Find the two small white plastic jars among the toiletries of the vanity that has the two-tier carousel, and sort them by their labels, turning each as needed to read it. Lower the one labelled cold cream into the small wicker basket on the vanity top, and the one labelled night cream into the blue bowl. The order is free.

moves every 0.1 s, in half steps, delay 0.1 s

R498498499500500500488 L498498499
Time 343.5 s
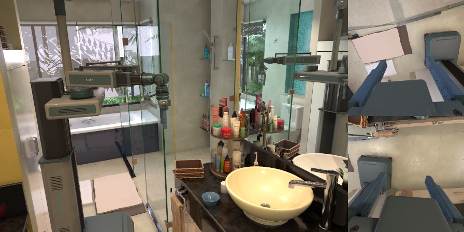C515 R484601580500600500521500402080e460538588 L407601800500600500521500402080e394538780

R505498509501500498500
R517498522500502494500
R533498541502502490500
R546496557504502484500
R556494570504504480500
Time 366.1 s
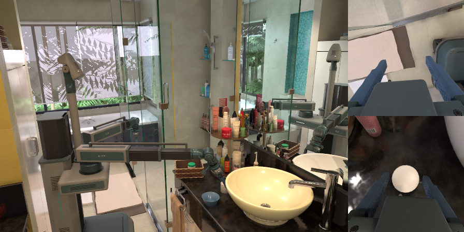C515 R574710611543590509521500402068e522654607 L407717800499600500521500402080e394654780

hold
hold
R498496499500500500492
hold
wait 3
R498496499500500500492
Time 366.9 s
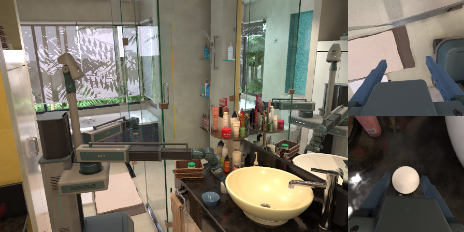C515 R575710612542590509521500402060e523654607 L407717800499600500521500402080e394654780

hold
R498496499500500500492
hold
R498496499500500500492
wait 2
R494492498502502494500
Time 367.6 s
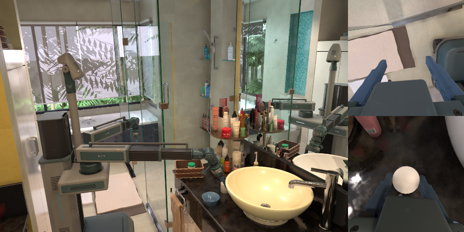C515 R575710612542590509521500402051e523654607 L407717800499600500521500402080e394654780

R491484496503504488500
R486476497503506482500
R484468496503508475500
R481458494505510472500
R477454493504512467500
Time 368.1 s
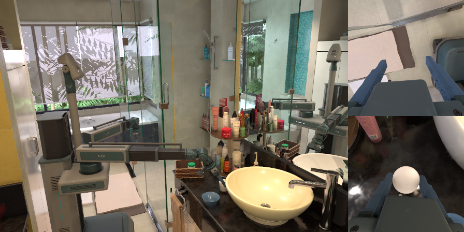C515 R572705611557582509516500401052e513654607 L407717800499600500521500402080e394654780

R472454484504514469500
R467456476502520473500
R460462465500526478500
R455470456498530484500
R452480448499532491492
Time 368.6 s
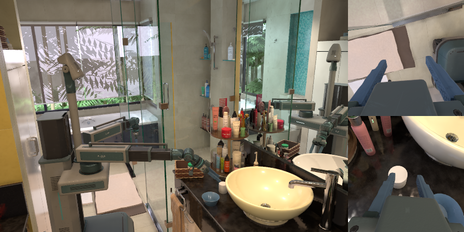C515 R563695604576565498497500400043e492654607 L407717800499600500521500402080e394654780

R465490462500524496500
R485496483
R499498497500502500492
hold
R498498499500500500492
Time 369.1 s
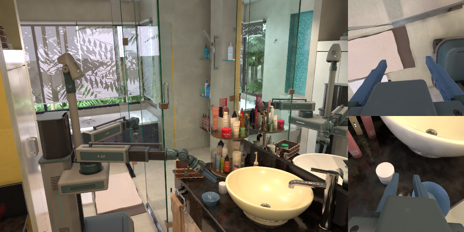C515 R557693598577563487483500401029e485654608 L407717800499600500521500402080e394654780

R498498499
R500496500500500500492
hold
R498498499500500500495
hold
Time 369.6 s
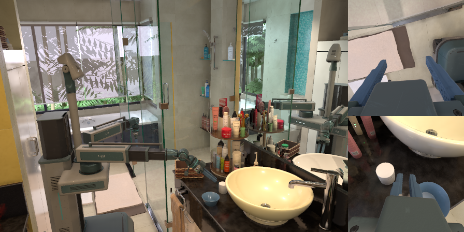C515 R558693598577563487483500401007e485654608 L407717800499600500521500402080e394654780

R498498499500500500540
R501502507501500503540
R503508519502498505540
R505514530503498510540
R507520537501498513540
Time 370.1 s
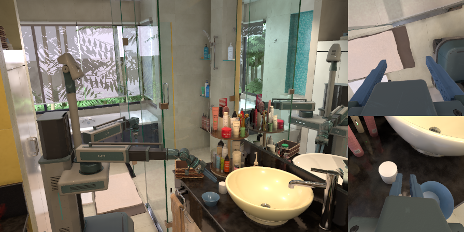C515 R558695601575565488484501401022e486654609 L407717800499600500521500402080e394654780

R509522542502496516540
R509520542503496514500
R507514531502498512500
R504510521501498507500
R500504511500498504500
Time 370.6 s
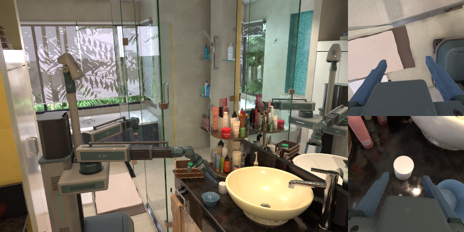C515 R561701611566574491486500401069e494654616 L407717800499600500521500402080e394654780

hold
hold
R503502499501500503500
R507506499502500505500
R512512496503500510500
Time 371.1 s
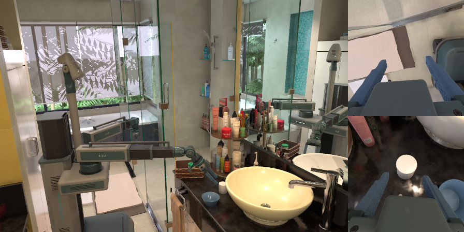C515 R561702612564576492487500401069e495654617 L407717800499600500521500402080e394654780

R517514496501500513500
R519518497502500516500
R520518497502500516500
R521518496501500518500
R521518496501500518500
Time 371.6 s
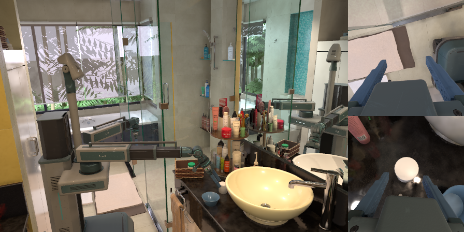C515 R566707611553584493487500401069e507654616 L407717800499600500521500402080e394654780

R519514497503500514500
R513510499502500512500
R510506497501500509500
R507504499501500507500
R505502498502500505500
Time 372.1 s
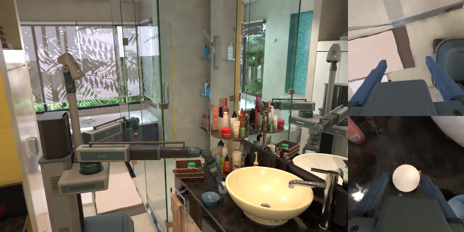C515 R571711610543590494487500401069e519654614 L407717800499600500521500402080e394654780

R504500500500500504500
hold
hold
R498496499500500500492
hold
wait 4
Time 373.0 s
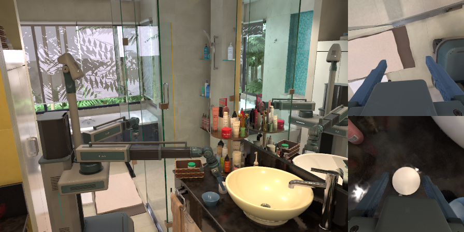C515 R572711610540591495487500401069e522654614 L407717800499600500521500402080e394654780

hold
R498496499500500500492
hold
R498496499500500500492
hold
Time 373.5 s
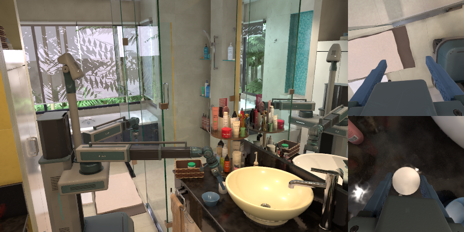C515 R572711610540591495487500401053e522654614 L407717800499600500521500402080e394654780

hold
hold
R498496499500500500492
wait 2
R494492500500502494500
R489484500499504487500
R484476502497504480500
R481468505495506474500
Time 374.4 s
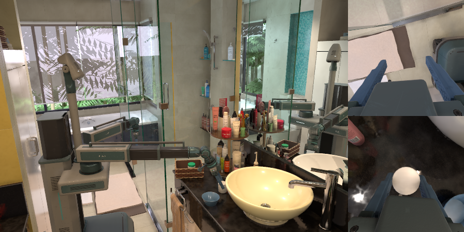C515 R571710610546589493485500401050e518654614 L407717800499600500521500402080e394654780

R476460506495508470500
R471454501494508467500
R467452491493512469500
R463452479492518471500
R456460459494524478500
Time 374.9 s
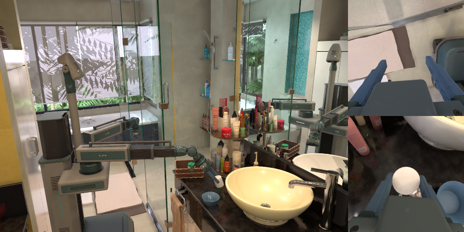C515 R563699610567572483476500403050e498654619 L407717800499600500521500402080e394654780

R450470441495528485500
R450482426497532490500
R450490420498534495500
R454494426498532499500
R461496437500526500500
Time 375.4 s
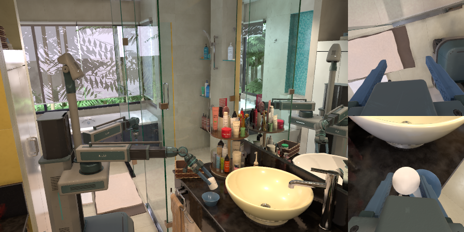C515 R550694592567564461449501414050e484654617 L407717800499600500521500402080e394654780

R470498456500518500500
R480498470500512500500
R489496485500508500500
hold
hold
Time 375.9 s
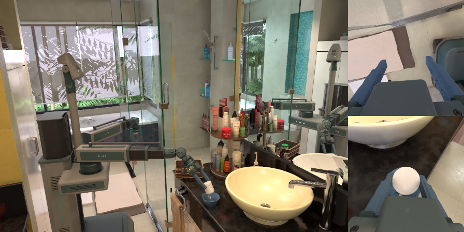C515 R545694583561564453438501421050e482654613 L407717800499600500521500402080e394654780

hold
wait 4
R501504498503500503500
R501512496505500509500
R503520497508500512500
R503524497512500513500
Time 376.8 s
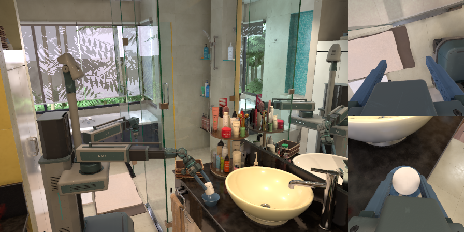C515 R545696583558567454438500421050e483654613 L407717800499600500521500402080e394654780

R504528495513500516500
R504530495514500519500
R504530495516500519500
R504528495514500519500
R504522495513500516500
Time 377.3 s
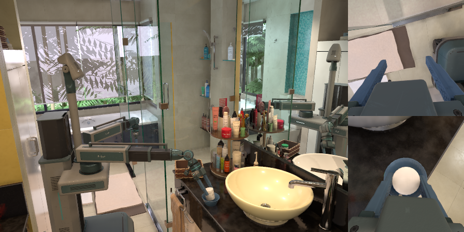C515 R547705582546581464438500421050e492654607 L407717800499600500521500402080e394654780

R501516496510500513500
R500512496509500510500
R501508498508500507500
R501504498504500506500
R500502500502500505510
